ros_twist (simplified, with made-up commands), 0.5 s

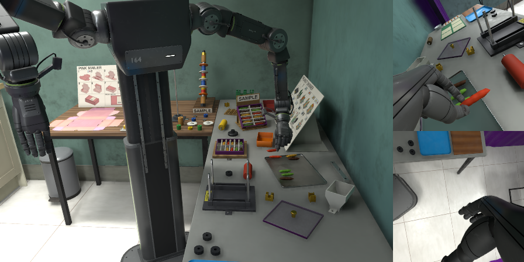R 420 -359 445, -70 -12 -71, 70 12 -71, 81, tips 13 -10 103, 18 89 104, 3 90 105, -11 90 102, -24 88 86. L 124 495 93, -1 -21 -98, -95 31 -6, 0, tips 13 -30 105, 13 -49 105, 5 -37 59, -9 -34 53, -18 -33 47. Base. Camera 1219 -265 716, -87 32 -37, 36 93 -6

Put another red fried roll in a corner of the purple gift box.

right_twist: {linear: {x: 0.000, y: 0.000, z: 0.000}, angular: {x: 0.00, y: 0.00, z: 0.00}}
right_gripper: {position: 0.081}
right_thumb: {thumb_x: 0.000, thumb_y: 0.000, thumb_z: 0.000}
right_index: {index_x: 0.000, index_y: 0.000, index_z: 0.000}
right_middle: {middle_x: 0.000, middle_y: 0.000, middle_z: 0.000}
right_ring: {ring_x: 0.000, ring_y: 0.000, ring_z: 0.000}
right_little: {little_x: 0.000, little_y: 0.000, little_z: 0.000}
left_twist: {linear: {x: -0.089, y: -0.065, z: 0.008}, angular: {x: 0.11, y: -0.20, z: -0.63}}
left_gripper: {position: 0.000}
left_thumb: {thumb_x: 0.000, thumb_y: 0.000, thumb_z: 0.000}
left_index: {index_x: 0.000, index_y: 0.000, index_z: 0.000}
left_middle: {middle_x: 0.000, middle_y: 0.000, middle_z: 0.000}
left_ring: {ring_x: 0.000, ring_y: 0.000, ring_z: 0.000}
left_little: {little_x: 0.000, little_y: 0.000, little_z: 0.000}
cmd_vel: {linear: {x: 0.000, y: 0.000}, angular: {z: 0.000}}
